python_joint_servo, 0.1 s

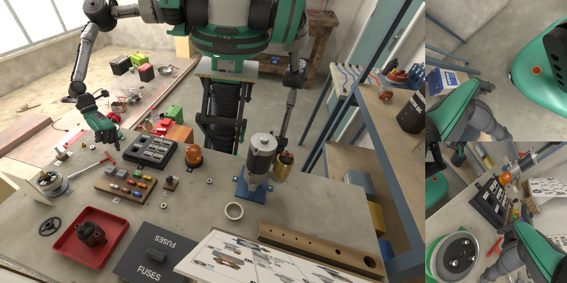R joints 70 83 -102 91 135 -38 -109, 419 -401 889, 31 -7 -95, 21 98 -1, 66, tips 15 -10 124, 15 99 126, 6 44 75, -10 40 66, -21 39 59. L joints -21 22 -21 51 23 -16 7, 52 312 489, -48 2 -88, -88 1 48, 96, tips 15 12 123, 21 -106 124, 4 -106 125, -13 -107 122, -28 -104 102. Torso joints 361. Base. Camera 879 110 1447, -70 -14 -70, -20 98 1
right.servo_j([1.230, 1.455, -1.773, 1.597, 2.360, -0.656, -1.906])
right.gripper.move(0.066)
right.move_thumb(0.015, -0.010, 0.124)
right.move_index(0.015, 0.099, 0.126)
right.move_middle(0.006, 0.044, 0.075)
right.move_ring(-0.010, 0.040, 0.066)
right.move_little(-0.021, 0.039, 0.059)
left.servo_j([-0.358, 0.382, -0.373, 0.894, 0.394, -0.280, 0.120])
left.gripper.move(0.096)
left.move_thumb(0.015, 0.012, 0.123)
left.move_index(0.021, -0.106, 0.124)
left.move_middle(0.004, -0.106, 0.125)
left.move_ring(-0.013, -0.107, 0.122)
left.move_little(-0.028, -0.104, 0.102)
torso.move(0.361)
base.move(0.000, 0.000, 0.000)

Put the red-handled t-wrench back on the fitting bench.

right.servo_j([1.251, 1.482, -1.757, 1.628, 2.322, -0.679, -1.860])
right.move_index(0.015, 0.103, 0.124)
